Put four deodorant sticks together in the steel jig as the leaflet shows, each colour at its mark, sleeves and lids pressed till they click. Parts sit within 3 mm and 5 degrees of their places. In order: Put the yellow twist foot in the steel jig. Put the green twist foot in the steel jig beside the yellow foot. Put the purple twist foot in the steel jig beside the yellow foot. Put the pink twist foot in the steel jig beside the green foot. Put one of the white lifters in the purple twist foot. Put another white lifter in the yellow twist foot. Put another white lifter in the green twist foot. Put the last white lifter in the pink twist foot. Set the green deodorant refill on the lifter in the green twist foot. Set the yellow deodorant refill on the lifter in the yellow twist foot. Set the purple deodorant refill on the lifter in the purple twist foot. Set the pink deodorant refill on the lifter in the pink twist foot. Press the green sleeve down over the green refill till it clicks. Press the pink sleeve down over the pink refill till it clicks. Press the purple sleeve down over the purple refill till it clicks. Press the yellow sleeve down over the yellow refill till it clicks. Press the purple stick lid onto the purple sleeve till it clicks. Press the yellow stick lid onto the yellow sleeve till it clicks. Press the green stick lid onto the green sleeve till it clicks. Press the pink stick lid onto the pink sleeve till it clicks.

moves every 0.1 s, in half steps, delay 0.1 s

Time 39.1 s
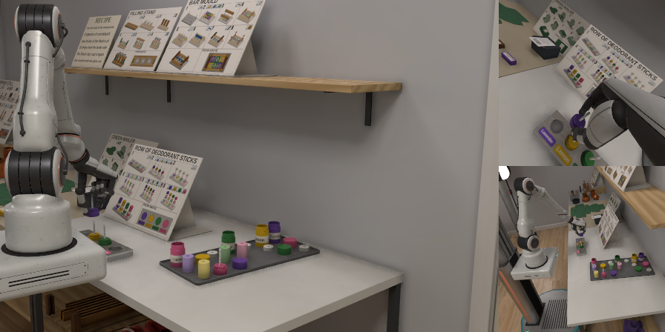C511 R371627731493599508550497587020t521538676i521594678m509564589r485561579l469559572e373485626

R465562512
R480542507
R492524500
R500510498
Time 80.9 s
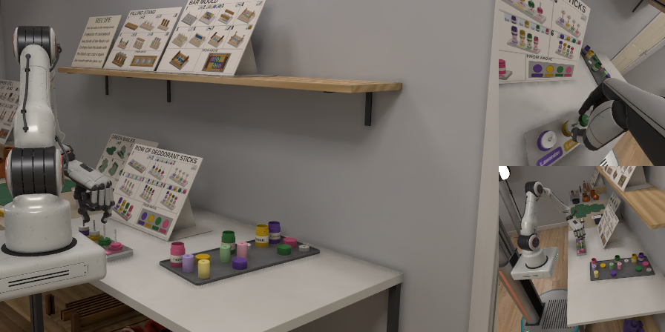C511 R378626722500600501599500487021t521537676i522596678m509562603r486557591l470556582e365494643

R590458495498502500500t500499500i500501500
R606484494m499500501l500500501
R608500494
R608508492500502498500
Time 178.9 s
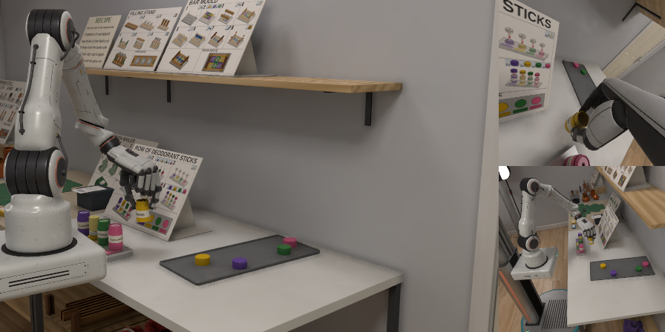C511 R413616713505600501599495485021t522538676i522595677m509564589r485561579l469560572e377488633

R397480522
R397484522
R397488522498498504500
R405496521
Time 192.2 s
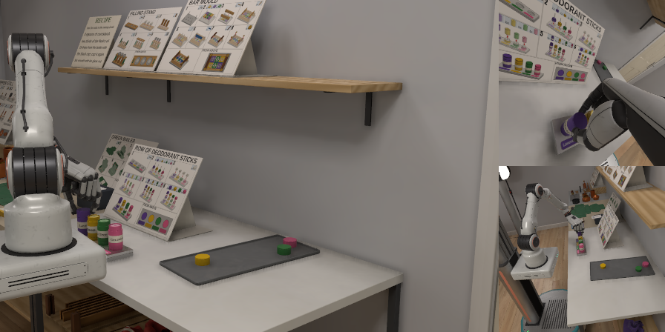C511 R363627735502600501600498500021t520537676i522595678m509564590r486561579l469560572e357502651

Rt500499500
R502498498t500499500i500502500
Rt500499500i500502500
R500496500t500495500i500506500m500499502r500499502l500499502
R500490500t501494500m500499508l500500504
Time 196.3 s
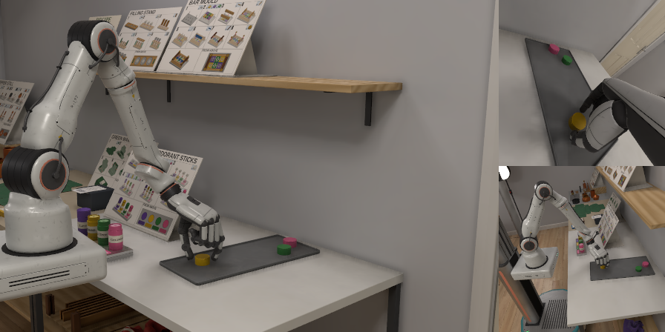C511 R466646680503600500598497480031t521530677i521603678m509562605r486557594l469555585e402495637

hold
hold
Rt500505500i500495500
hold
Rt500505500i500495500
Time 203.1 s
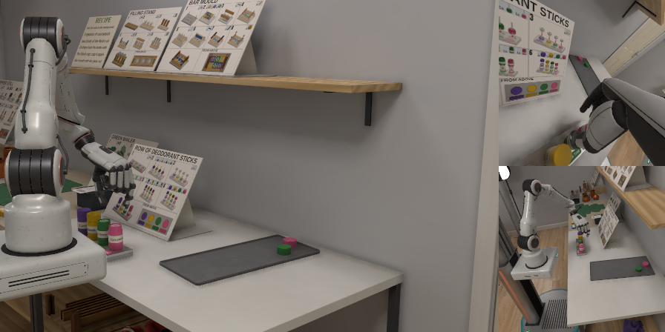C511 R395617721501600498598499481031t521530676i521604678m509561605r486557591l470555584e370492640

R603514486
R605516486
R603514486r500500501
R603514486502500496500
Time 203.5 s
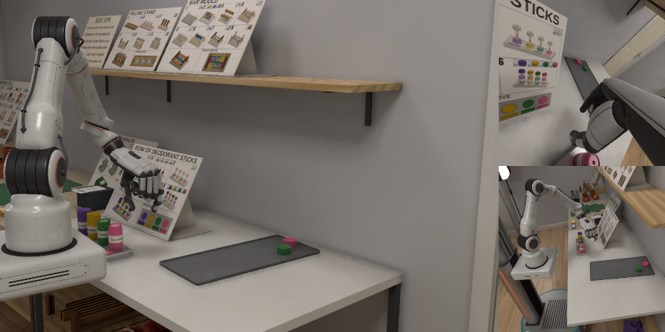C511 R418621718501600498598499481031t521530676i521604678m509561605r486557593l470555585e378492640

R603514486
R601514486
R604514488
R605516486502500498500
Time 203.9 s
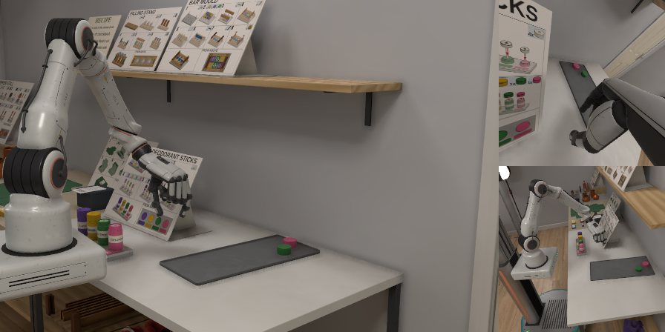C511 R444624715501600499598498481031t521530676i521604678m509561605r486557594l470555585e389493641

R603514486
R601512486
R603514486
R604514488
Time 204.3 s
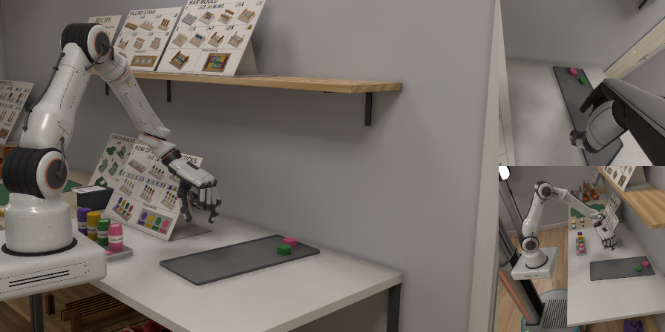C511 R464627712501600499598499481031t521530676i521604678m509561605r486557594l470555585e396496642

R604514488
R603514486
R603514486504502496500
R601514486
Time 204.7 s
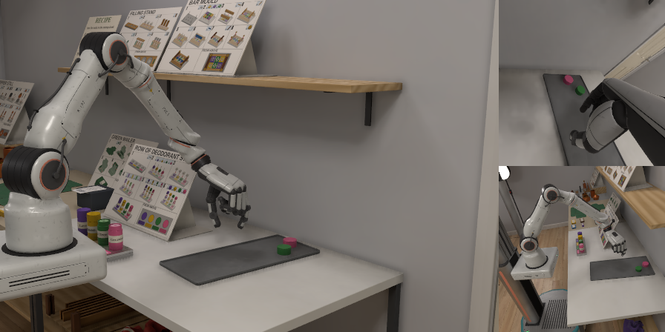C511 R487630710501600499598499481031t521530676i521604678m509561605r486557594l470555585e407501644

R603512486
R604512488
R602514488
R598514489
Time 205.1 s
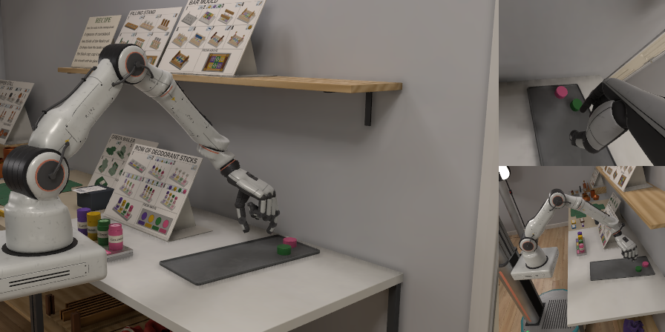C511 R510633707502600500598498481031t521530676i521604678m509561605r486557594l470555585e418508646

R584514489
R566514492
R538516496
R514518499
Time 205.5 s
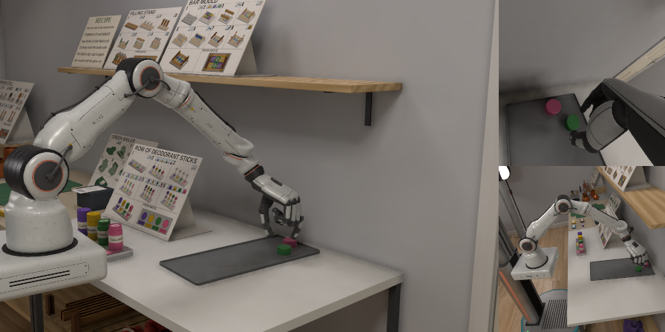C511 R526637705502600500598498481031t521530676i521604678m509561605r486557594l470555585e428517646

hold
R500502500
hold
hold
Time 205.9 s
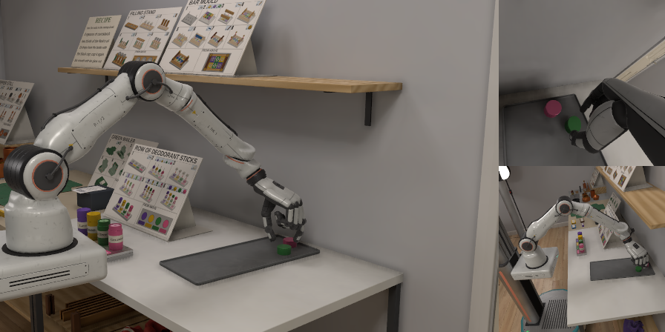C511 R527639705503600500598497480031t521530676i521604678m509561605r486557594l470555585e429519647

hold
R498518496
R498534496500498498500
R498536496
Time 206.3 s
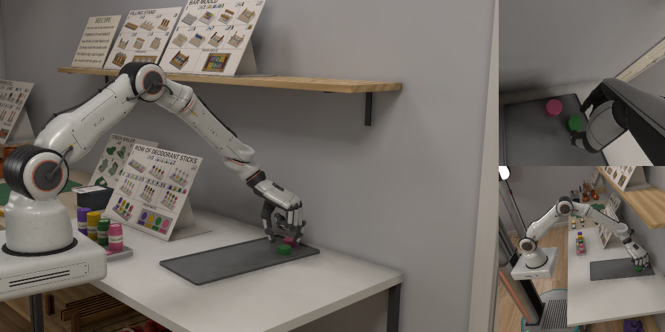C511 R527642705503600500598497481031t521530676i521604678m509561605r486557594l470555585e430519647

R500520498
R498508498
hold
hold
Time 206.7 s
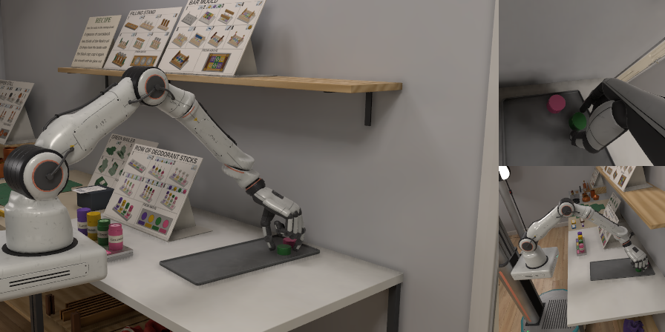C511 R527646705504600500598496481031t521530676i521604678m509561605r486557594l470555585e431522648

R500498498
Rt500502500i500497500
Rt500504500i500495500
hold
Rt500503500i500495500
Rt500503501i500495500
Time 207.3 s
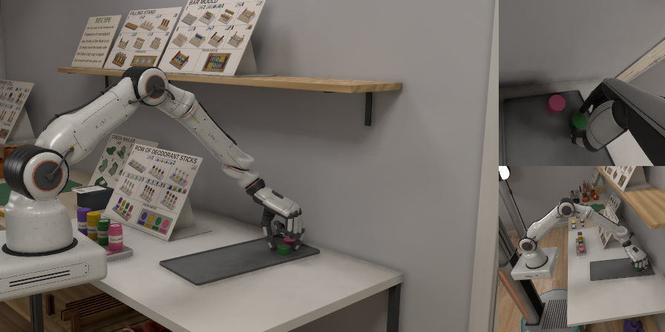C511 R527646705504600500598496481025t522534676i522599678m509561605r486557594l470555585e431522648

Ri500495500
Rt500503500i500499500
Rt500505498i500493498m500500499r500500499l500501499
Rt501513497i502486497m500500496r500500496l501501496
Rt501519495i502479494m500500495
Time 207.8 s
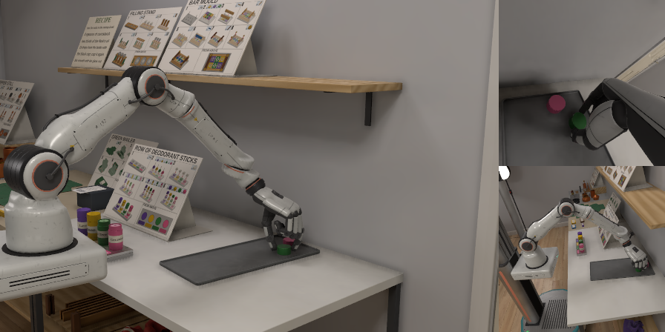C511 R527646705504600500598496481022t521535676i522597678m509561605r486557593l470556584e431522648

R496496498i502481495m500500495r500500496l501501496
R478486499t502520495m500500495r500500496l501501496
R454474501m500500496r500500496
R426468502m500500496r500501496l500501497
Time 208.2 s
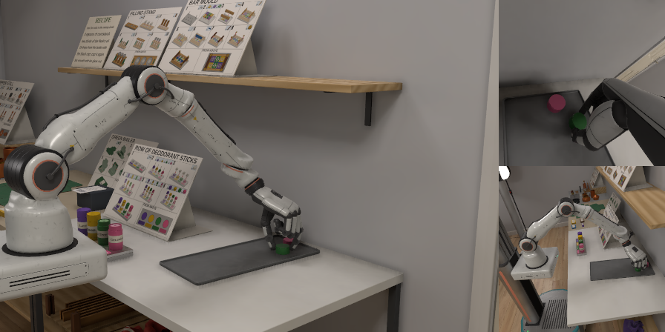C511 R525645705504600501598496481021t521536676i521595677m509562599r486557588l470557580e430521648

R406470501m500500496r500501496l500501497
R396472502
R396474502m500500496r499501496l500501497
R396476502
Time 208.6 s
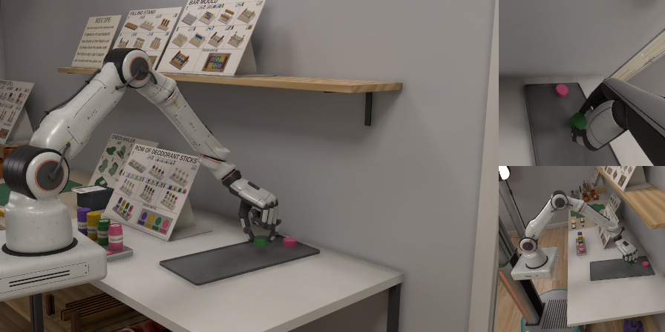C511 R507639706505600501598495481021t521536676i521595677m509562594r486558584l470558576e419509647

R396478502m500501497r499501497l500501497
R394476500
R392476500m500502498r500502499
R394478502
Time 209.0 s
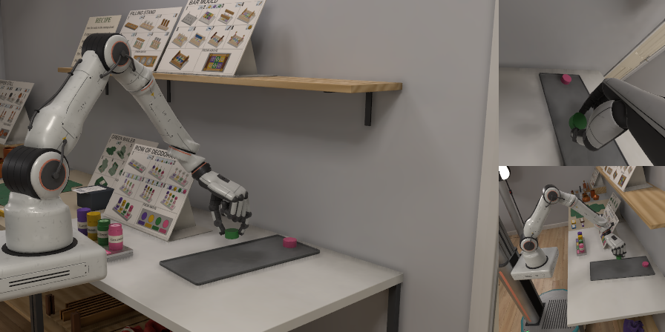C511 R484634707505600501598495481021t521536676i521595677m509562590r486559580l469559573e407501644

R394478502
R396478502
R394476502
R394476502
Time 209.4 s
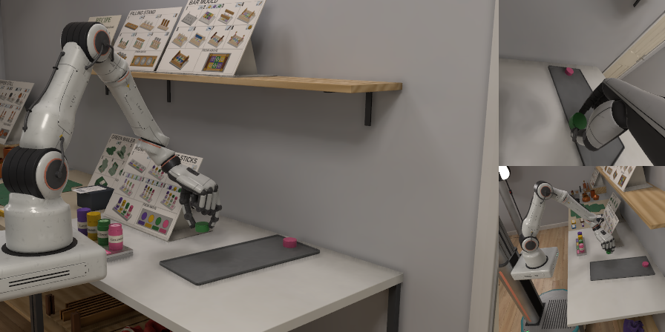C511 R461629708505600501598495481022t521536676i521595677m509564589r486560580l469559572e395494641

R394478502
R394478502
R394478500
R396476502
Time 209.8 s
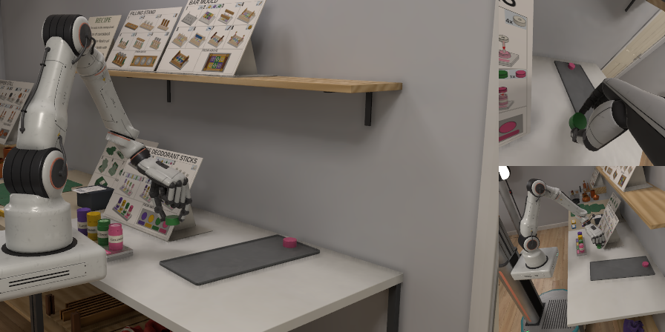C511 R434624709505600501598495481022t521536676i521595677m509564589r486560580l469559572e383490636

R394478502498502506500
R392478502
R394482502
R396486502
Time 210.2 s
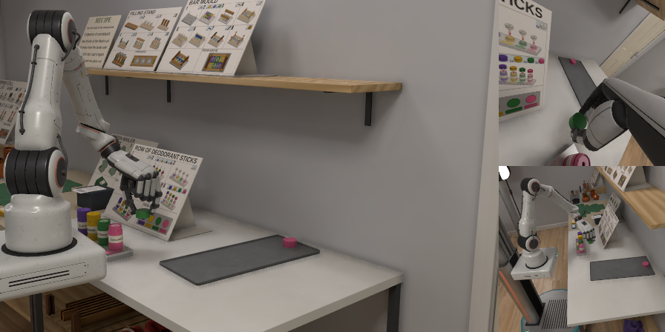C511 R414620709504600501598496480022t521536676i521595677m509564589r486560580l469559572e377488633

R398490504
R410500503
R430510502
R458518500
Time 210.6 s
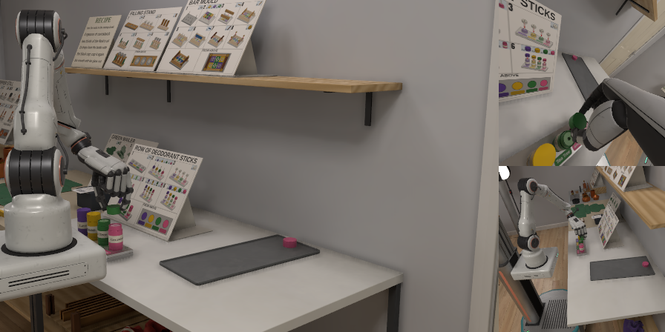C511 R392618710504600501598496480022t521536676i521595677m509564589r486560580l469559572e370489634

R478518499
hold
hold
hold
